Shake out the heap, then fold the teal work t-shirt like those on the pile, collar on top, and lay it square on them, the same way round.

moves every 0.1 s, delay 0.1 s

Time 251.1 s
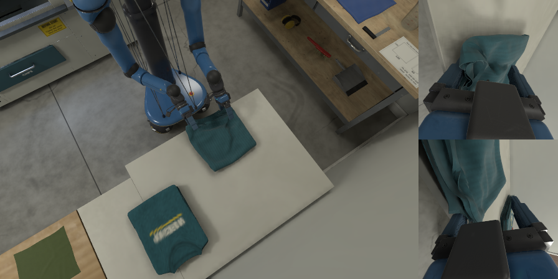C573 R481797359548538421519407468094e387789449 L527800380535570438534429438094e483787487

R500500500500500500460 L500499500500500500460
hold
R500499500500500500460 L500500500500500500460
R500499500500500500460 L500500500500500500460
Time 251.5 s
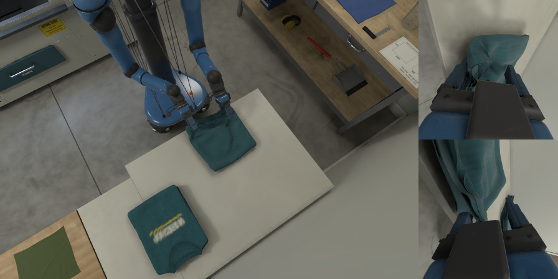C573 R481797359548538421520407468064e387789449 L527800380534571438535429438072e483787487

R500500500500500500460 L500500500500500500460
R500500500500500500490 L500500500500500500460
R500500500500500500490 L500500500500500500490
R500499500500500500495 L500499500500500500493
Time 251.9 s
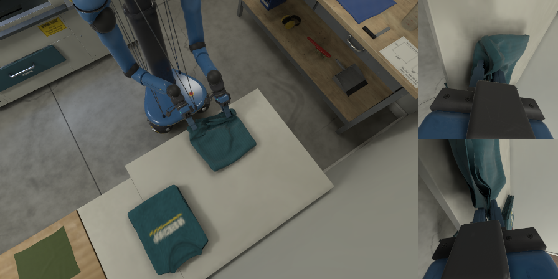C573 R481797358548538421520407468011e388789449 L527800380534571438535429438014e483787487

R500499500500500500495
R500500500500500500490 L500500500500500500493
R500500500500500500494 L500500500500500500491
L500500500500500500495
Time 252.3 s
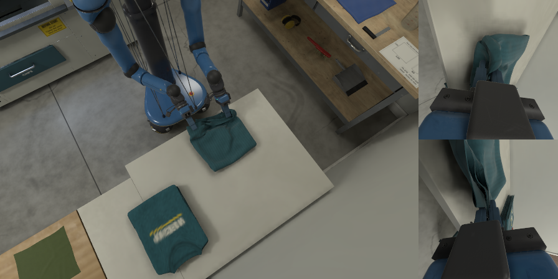C573 R481797358548538421520407468009e388789449 L527800380534571438535429438008e483787487

R500500501500500500493
R500500501500500500493 L500500500500500500495
hold
hold
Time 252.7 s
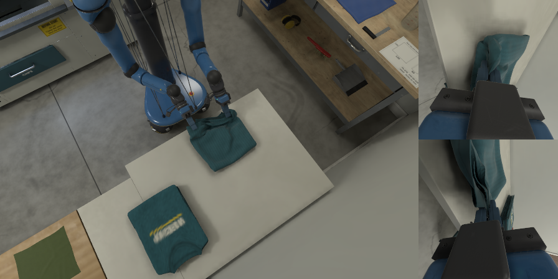C573 R481797359548538421520407468009e388789449 L527800380534571438535429438007e483787487

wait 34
R500493498 L500493500499500499500
R502485496501500501500 L501484499498500498500
R504476494502500501500 L501476498497500498500
R504470493503500501500 L502470497496500498500
